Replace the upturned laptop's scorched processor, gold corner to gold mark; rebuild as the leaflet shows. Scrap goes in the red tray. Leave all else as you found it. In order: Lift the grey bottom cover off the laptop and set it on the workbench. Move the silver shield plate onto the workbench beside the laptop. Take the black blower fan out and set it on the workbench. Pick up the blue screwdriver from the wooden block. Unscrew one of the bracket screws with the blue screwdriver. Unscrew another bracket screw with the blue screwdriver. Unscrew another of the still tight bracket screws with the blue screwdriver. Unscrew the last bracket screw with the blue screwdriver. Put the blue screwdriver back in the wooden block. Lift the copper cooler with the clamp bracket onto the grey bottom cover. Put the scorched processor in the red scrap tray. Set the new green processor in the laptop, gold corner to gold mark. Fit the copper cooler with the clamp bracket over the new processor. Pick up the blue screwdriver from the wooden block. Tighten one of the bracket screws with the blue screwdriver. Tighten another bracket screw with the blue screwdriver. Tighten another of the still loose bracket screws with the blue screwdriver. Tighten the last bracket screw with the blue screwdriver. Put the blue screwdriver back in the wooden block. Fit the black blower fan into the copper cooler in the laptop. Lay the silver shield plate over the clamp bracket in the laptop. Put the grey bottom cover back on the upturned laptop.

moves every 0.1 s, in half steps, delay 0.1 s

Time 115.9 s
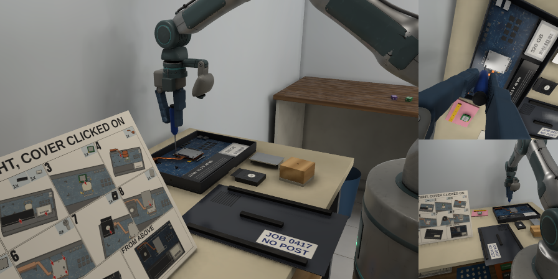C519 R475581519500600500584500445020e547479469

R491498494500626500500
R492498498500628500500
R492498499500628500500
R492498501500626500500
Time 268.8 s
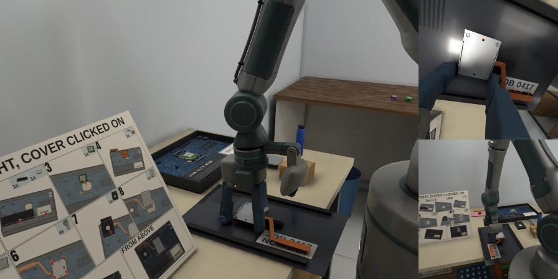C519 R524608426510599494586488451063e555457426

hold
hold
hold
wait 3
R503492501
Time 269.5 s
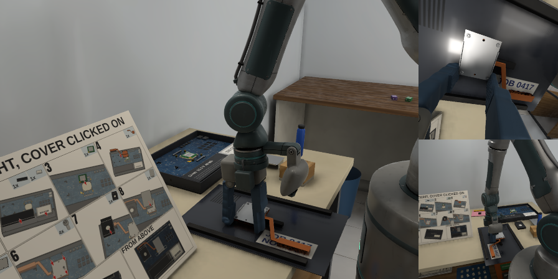C519 R524608427510599494586488451055e555457426

R503488501
R503482501
R503476501
R499460505
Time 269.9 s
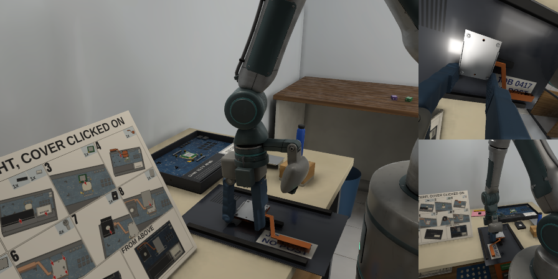C519 R524606427510599494586488451055e556456426

R495448515500504500500
R481458539503518501500
R468478560504532502500
R458494576504538502500
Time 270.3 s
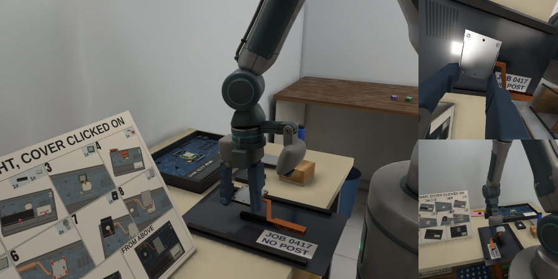C519 R522598431509599494582489444055e562452427

R456496582502540503500
R456498581503540503500
R456498581503540503500
R458498580504538504500
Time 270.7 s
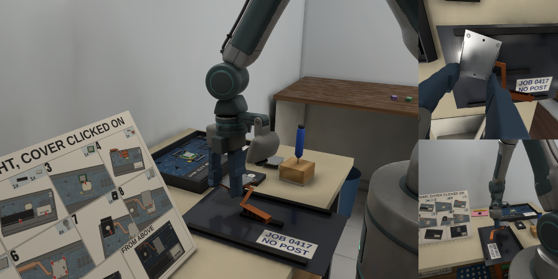C519 R512598447506600493564490424055e560455435

R457498581505540504500
R457498582503540502500
R456498581501540503500
R454496580501538503500
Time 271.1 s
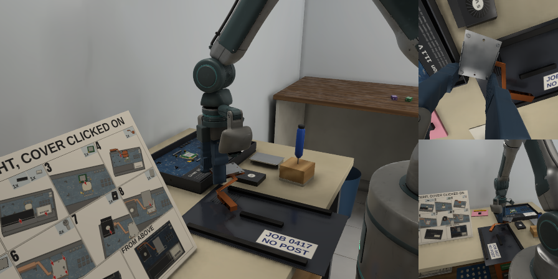C519 R503598464503600493541492409055e557459443

R454496581503540503500
R457498581501540503500
R457498582501540504500
R455498582499538504500
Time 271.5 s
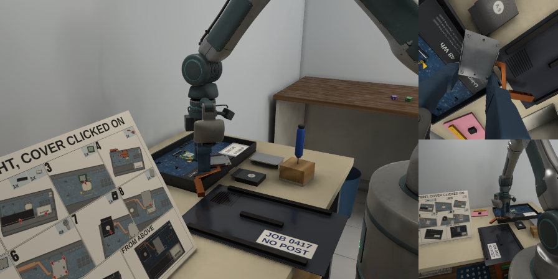C519 R494598480499600493514493401055e553465452

R456496580500538504500
R455498578500540504500
R456498579500540504500
R456498581498540502500
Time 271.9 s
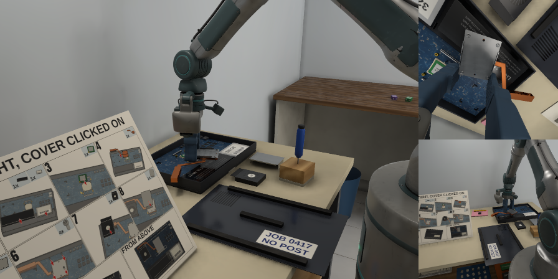C519 R485598497495600493487492401055e550472460

R455496581498540502500
R456496579499538502500
R457498575499536504500
R466506561497530503500
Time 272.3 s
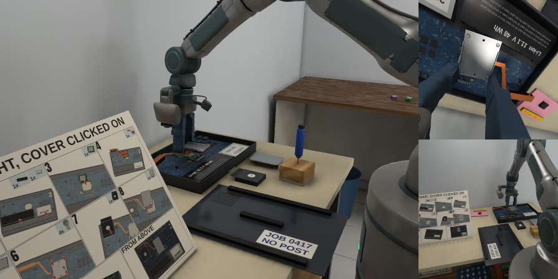C519 R476598513492599492461490409055e547482468

R478510542499522503500
R491508521
R496500505501504502500
hold
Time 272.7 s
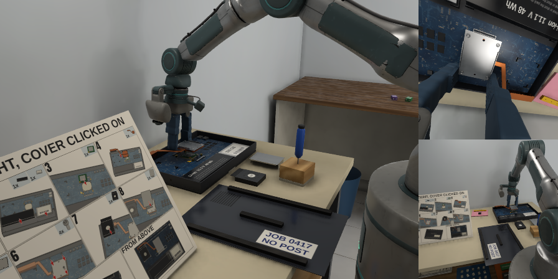C519 R472600521490599492449488415055e544491474

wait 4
R501496497
hold
hold
R501496497
hold
hold
hold
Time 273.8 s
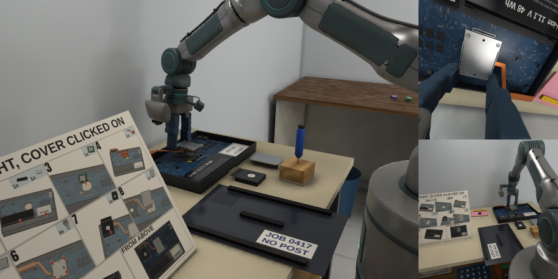C519 R471600520490599492449488415055e544491474

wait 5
R503502498501500502500
R504508500499500503500
R503512501499500503500
R502514499
R502508499
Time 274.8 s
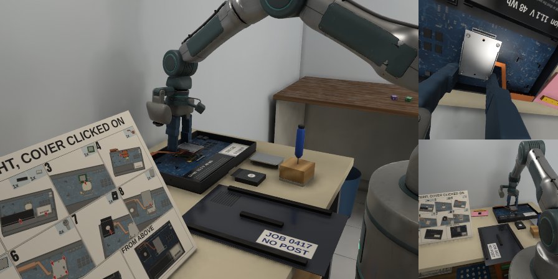C519 R471602520489599492449487415055e544491474

hold
R502496499
hold
hold
R502500499500498500500
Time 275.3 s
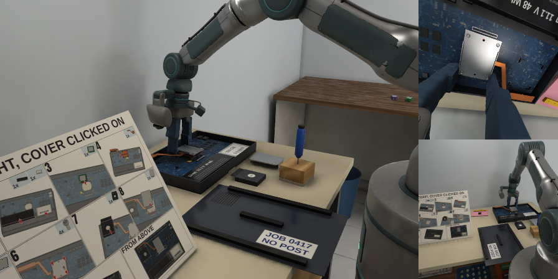C519 R471603521488599492449487415055e544492474

R502502499
R501502497500500500500
R501498497500502500500
hold
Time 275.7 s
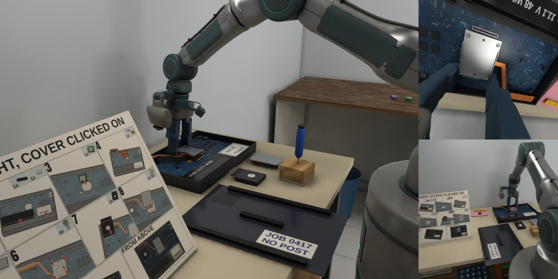C519 R471604521489599492449487415055e544492474

R502496496500498500500
R502496496500500500500
R503496498
hold
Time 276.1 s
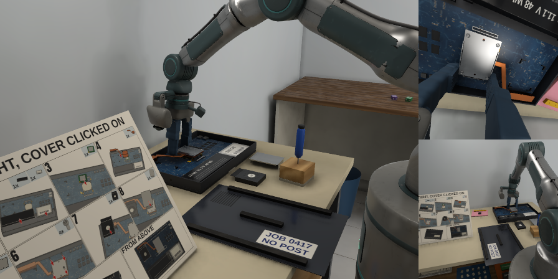C519 R471604520489599492449487415055e544492474

R502498499
hold
hold
hold
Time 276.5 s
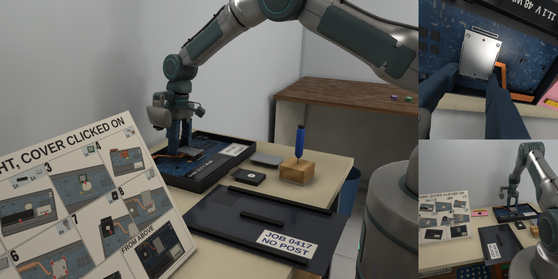C519 R471604521489599492449487415055e544492475

hold
R501500497
R501502497
R501506497
R501504497
R501504497
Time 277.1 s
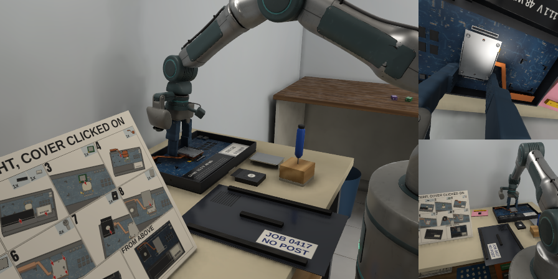C519 R471605521489599492449488415055e544493475

R502494499
hold
hold
hold
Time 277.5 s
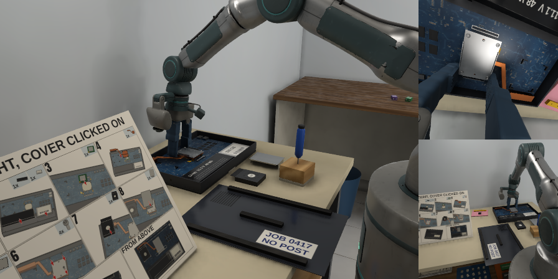C519 R471605521489599492449487415055e544493475

hold
hold
R501494497500498500500
hold
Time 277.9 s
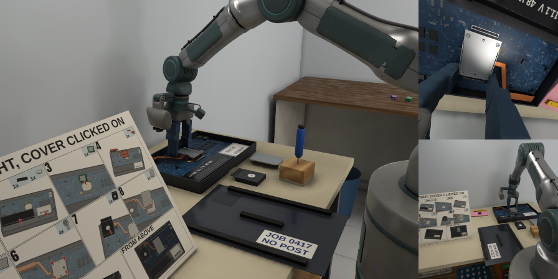C519 R471605521489599492449487415055e544493475

R501496497
R501496497500502500500
R502496496500500500500
hold
hold
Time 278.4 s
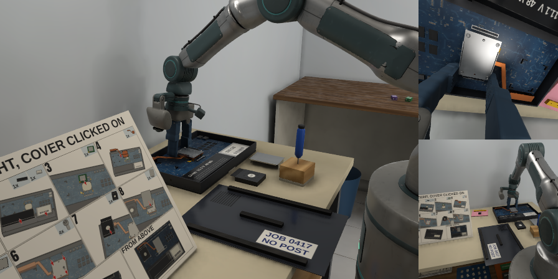C519 R471605521488599492449487415055e544493475

R503496498500502500500
hold
R502498496500500500500
hold
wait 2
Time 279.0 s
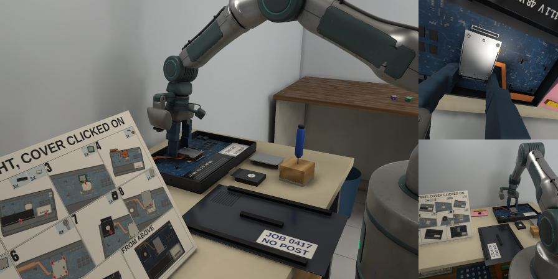C519 R471605521488599492450487415055e544493475

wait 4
R501500497500500500510
R501500497500500500507
hold
hold
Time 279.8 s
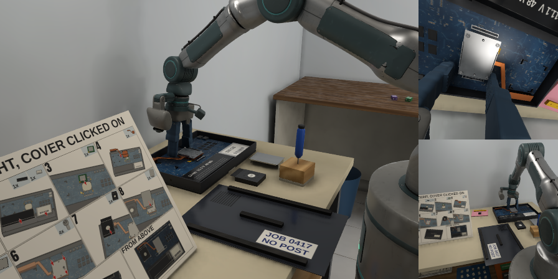C519 R471606520488599492450487415064e544493475

R503496498
R502496496
hold
R501496497
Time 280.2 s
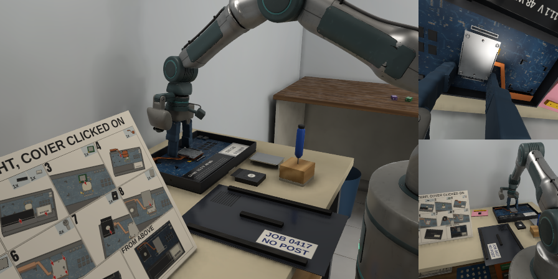C519 R471606520488599492450487415062e544493475

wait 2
R501480497
R502462499
R507454508499500498500
R513460518499500494500
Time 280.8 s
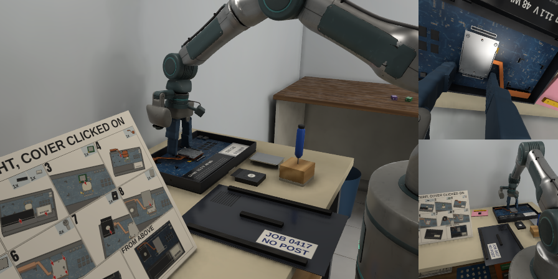C519 R471602520488599492450487415062e544491474

R516466523497500490500
R515470521496500493500
R512480512497500495500
hold
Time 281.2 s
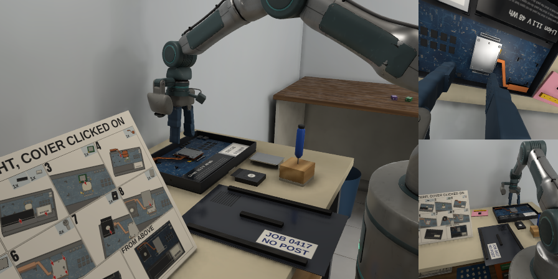C519 R474595524493599490449488415062e545491476

hold
hold
hold
R523490491
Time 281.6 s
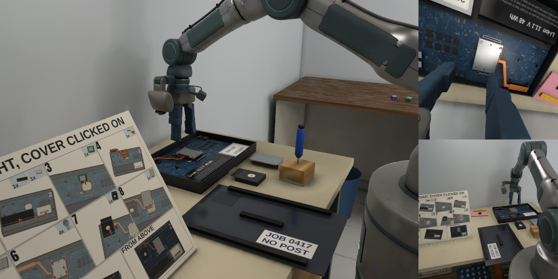C519 R474595525494599489449488415062e546492476

R546480484503500501500
R572468473
R585464467503500498500
R596462466502500496500
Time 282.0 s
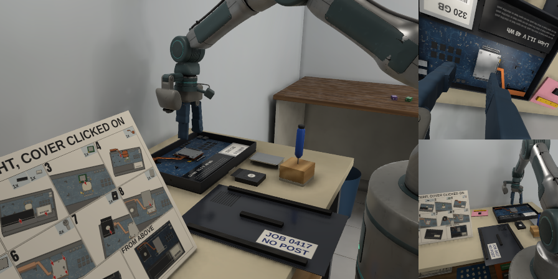C519 R482592522493599491449489415062e550482473

R598462465502500496478
R599460464502500496500
R598462462502500496500
R599462464502500496500
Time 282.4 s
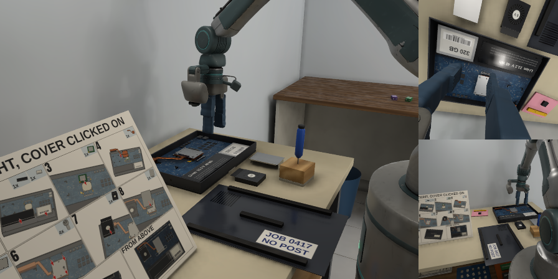C519 R501585515495600493449491415041e562466467

R598462465502500496500
R598460465502500496500
R597460463502500496500
R598462462502500496500
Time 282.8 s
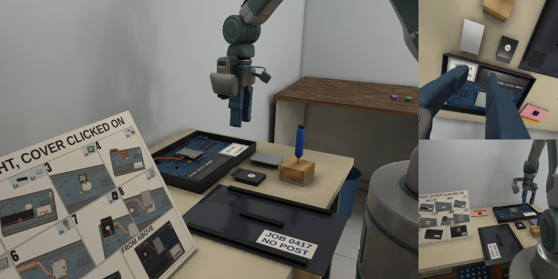C519 R520577508496600495449494414040e575454459

R598462465504500495500
R598462465
R598460465502500496500
R596462466502500496500
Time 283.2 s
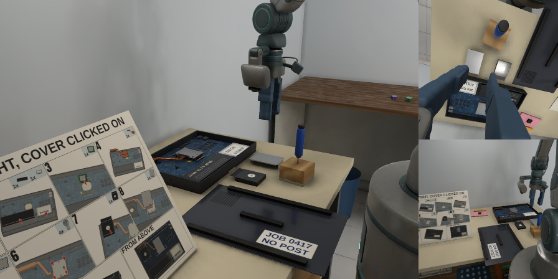C519 R540570501498600498449497414040e589444448

R590464467502500496500
R572470473502500496500
R553478480
R531488489
